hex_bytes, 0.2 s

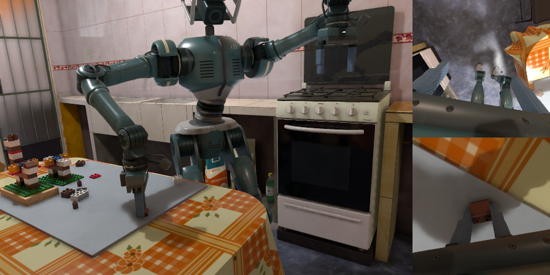R -208 385 795, 0 100 0, 10 0 -100, 30. L 402 37 972, 0 100 0, -93 0 -37, 110. Base. Camera 411, -1 23 97, 100 6 0

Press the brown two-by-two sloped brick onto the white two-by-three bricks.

800800800800800800FFF800800800800800800000800800800
